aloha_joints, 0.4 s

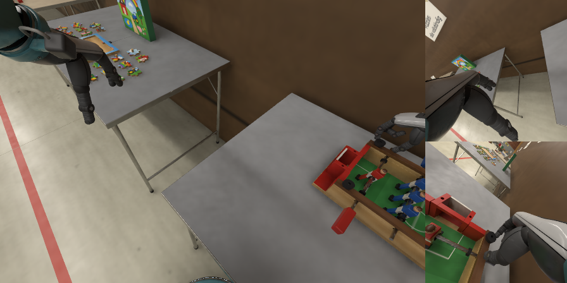R joints 90 64 -99 56 130 -50 -61, 569 -498 101, 0 0 -100, 82 57 0, 23, tips 15 22 125, 14 77 125, 6 43 74. L joints 86 59 -49 131 71 -103 61, 448 244 319, -3 0 -100, -100 0 3, 96, tips 15 12 123, 21 -106 124, 4 -106 125. Torso joints 265. Base. Camera 161 6 554, 63 5 -77, 8 -100 0
[1.508, 1.022, -0.849, 2.287, 1.235, -1.798, 1.071, 1.00, 0.015, 0.012, 0.123, 0.021, -0.106, 0.124, 0.004, -0.106, 0.125, 1.563, 1.119, -1.721, 0.969, 2.261, -0.873, -1.057, 0.24, 0.015, 0.022, 0.125, 0.014, 0.077, 0.125, 0.006, 0.043, 0.074, 0.265, 0.000, 0.000, 0.000]

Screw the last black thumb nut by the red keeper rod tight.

[1.508, 1.022, -0.848, 2.287, 1.235, -1.798, 1.072, 1.00, 0.015, 0.012, 0.123, 0.021, -0.106, 0.124, 0.004, -0.106, 0.125, 1.524, 1.015, -1.647, 0.805, 2.309, -1.050, -1.296, 0.22, 0.015, 0.022, 0.125, 0.015, 0.072, 0.125, 0.006, 0.044, 0.074, 0.265, 0.000, 0.000, 0.000]
